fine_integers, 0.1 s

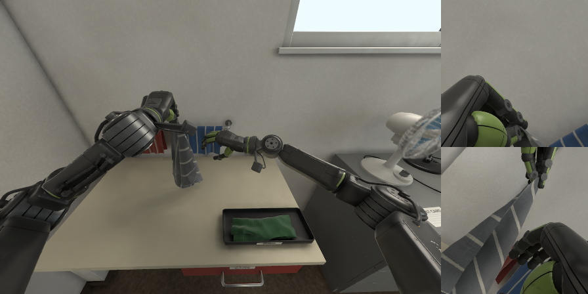R 563 38 1045, 27 66 -70, 18 68 71, 47, tips 15 16 124, 21 78 126, 4 78 125, -13 78 121, -27 80 109. L 559 148 1196, 75 0 -66, -66 0 -75, 0, tips 13 -43 124, 22 -49 125, 2 -48 125, -13 -47 122, -28 -49 109. Base. Head 0 34. Camera 112 0 1379, 82 0 -57, 0 -100 0
56291,3803,104478,4086,27043,11146,4719,1526,1568,12386,2078,7795,12564,413,7778,12517,-1256,7824,12138,-2724,8028,10927,55948,14830,119586,-17183,17123,-7785,0,1290,-4310,12392,2220,-4890,12524,218,-4778,12512,-1258,-4698,12173,-2784,-4886,10924,0,0,0,-17,6018

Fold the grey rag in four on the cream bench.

56286,3801,104484,4087,27043,11145,4759,1538,1563,12387,2110,7852,12541,417,7787,12514,-1236,7804,12210,-2718,8048,10925,55939,14829,119595,-17177,17122,-7778,0,1836,-7075,11041,1884,-3227,11794,467,-3962,12114,-1256,-4715,12170,-2772,-4958,10922,0,-14,0,-22,6022
